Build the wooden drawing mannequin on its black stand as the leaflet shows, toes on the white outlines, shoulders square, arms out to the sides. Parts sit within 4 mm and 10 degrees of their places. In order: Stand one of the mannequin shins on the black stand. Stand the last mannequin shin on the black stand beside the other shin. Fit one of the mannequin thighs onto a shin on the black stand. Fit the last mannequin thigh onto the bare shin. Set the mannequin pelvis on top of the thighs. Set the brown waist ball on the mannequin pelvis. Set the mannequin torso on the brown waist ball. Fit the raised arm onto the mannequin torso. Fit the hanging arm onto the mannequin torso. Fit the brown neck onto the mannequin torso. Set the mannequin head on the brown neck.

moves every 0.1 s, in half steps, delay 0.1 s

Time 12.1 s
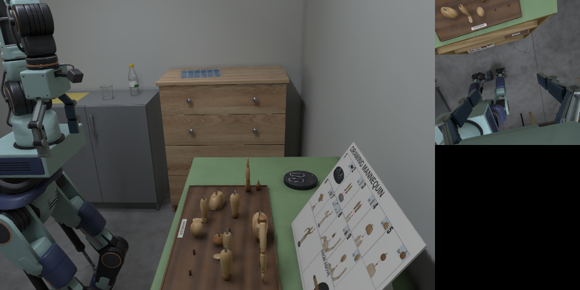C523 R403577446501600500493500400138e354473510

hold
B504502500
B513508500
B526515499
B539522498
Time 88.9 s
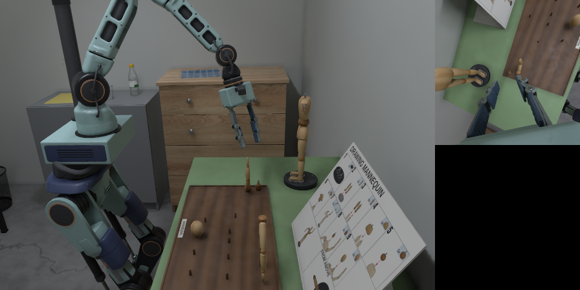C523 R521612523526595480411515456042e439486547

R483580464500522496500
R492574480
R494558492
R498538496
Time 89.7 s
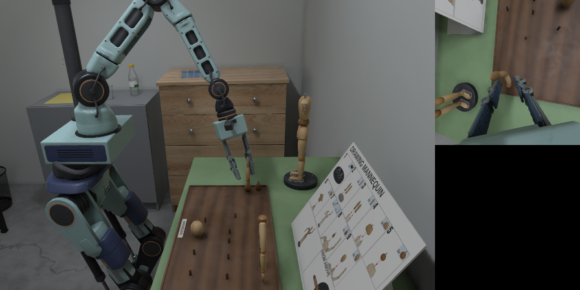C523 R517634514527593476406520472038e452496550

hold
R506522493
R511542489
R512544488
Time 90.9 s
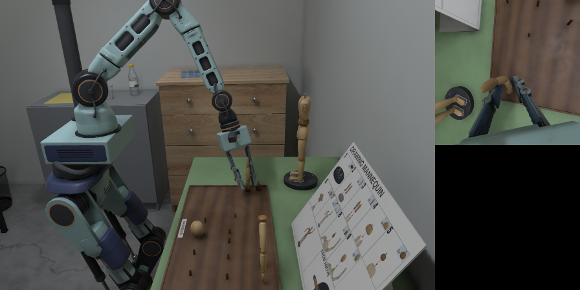C523 R519643512526594477406520473025e459502547

hold
hold
hold
hold
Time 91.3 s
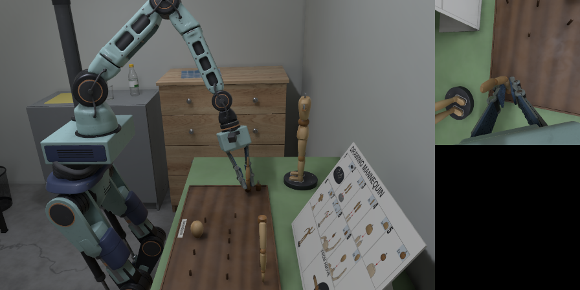C523 R519643512526594477406520473014e459502547

R500496500497500499500
R499490503495500498500
R499472503
R500452500
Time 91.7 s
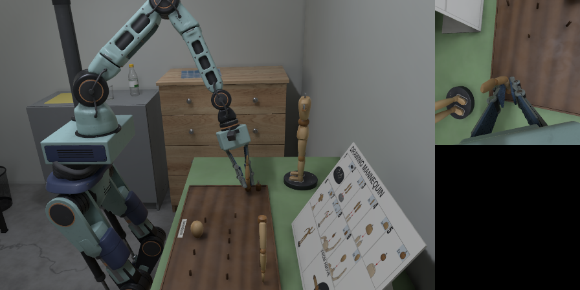C523 R519641512527593474406520472014e458502550

R502430499500502500500
R502412499500506500500
R505402502498506501500
R512396502498506501500
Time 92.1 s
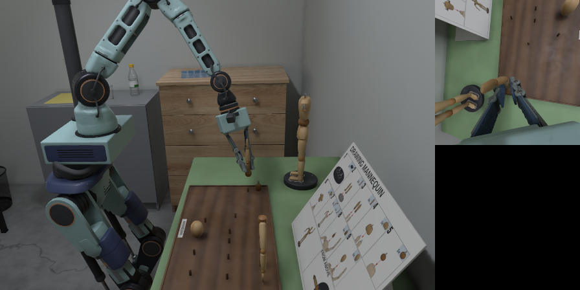C523 R519625512527593474406520474014e449494550

R520394501498508501500
R524396501500508500500
R531400502498506501500
R538402504498506501500
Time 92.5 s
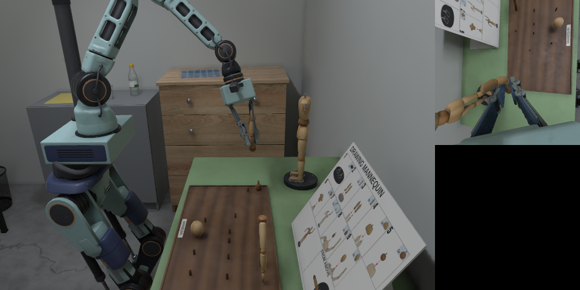C523 R523602513526593472404520479014e437486550

R547406504498508501500
R554412506500506500500
R566418507500506500500
R575422508499506498500
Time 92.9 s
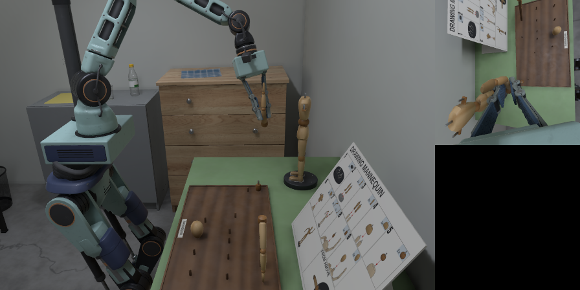C523 R534581514524593471403520484014e436485550

R584434511497506499500
R589444511497506499500
R587460512499506498500
R579470508499506498500
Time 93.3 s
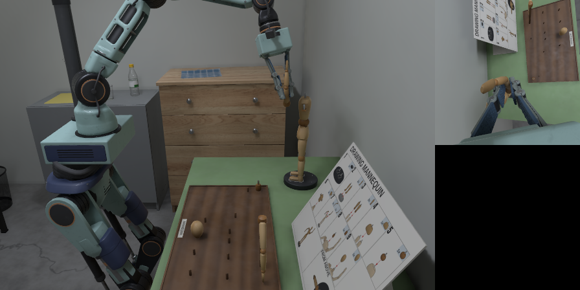C523 R551567517522592469403519488014e447493551

R561482507
R541492505501502497500
R518494501
hold
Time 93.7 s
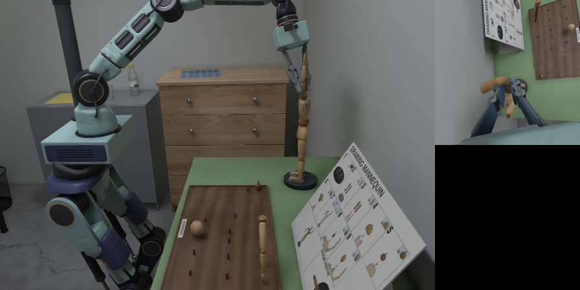C523 R563564518522592468402520491014e460503549

R501500502
hold
hold
hold
hold
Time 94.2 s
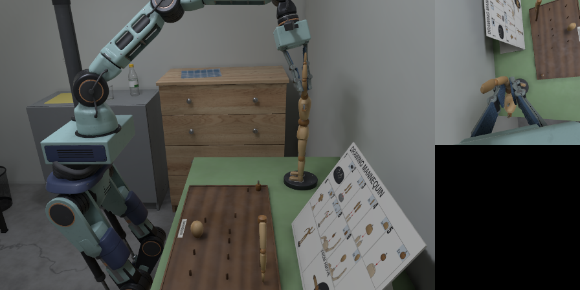C523 R563564519522592468403520491014e460504549

R502512499501498502500
R502526499502498504500
R502528499
R500520500
